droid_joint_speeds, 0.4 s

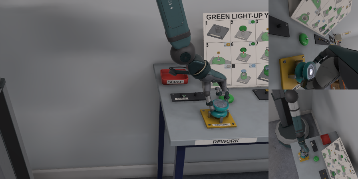R joints 6 94 69 -26 -38, 674 -72 64, 18 -39 -90, 92 40 1, 33, tips 17 13 124, 15 79 125, 6 44 65. Torso joints 938. Camera 263 -808 627, 14 83 -53, 98 -17 -2

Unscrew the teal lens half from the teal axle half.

[-0.06, 0.28, 0.04, -1.00, -1.07, 0.81, -0.003, -0.002, 0.000, 0.000, 0.000, 0.000, 0.000, 0.003, -0.001, 0.000]
